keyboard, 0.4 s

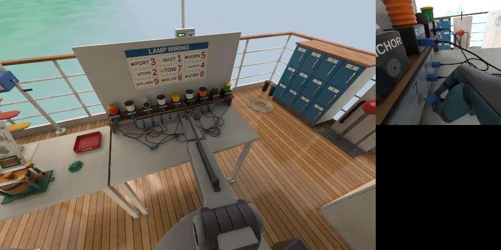R 62 787 915, -10 73 68, 99 -1 16, 0, tips 12 39 121, 16 63 122, 7 32 71, -8 29 64, -17 31 57. Base. Camera 836, 0 71 71, 100 0 0

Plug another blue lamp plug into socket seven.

> a3 f1 w7 e1
